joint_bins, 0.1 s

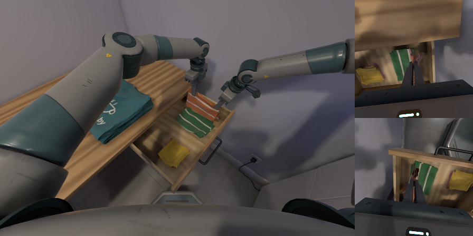R joints 101 43 -126 109 -97 46 -163, 603 -216 847, 16 19 -97, -77 64 0, 5. L joints 89 -7 -113 49 107 -72 104, 703 -99 847, -2 -3 -100, 77 -64 0, 4. Torso joints 710. Base. Head 0 55. Camera 129 -2 1424, 57 0 -82, 0 -100 0

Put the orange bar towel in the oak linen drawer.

125 127 128 126 126 126 129 8 125 127 128 125 127 129 126 0 128 128 128 128 128 128
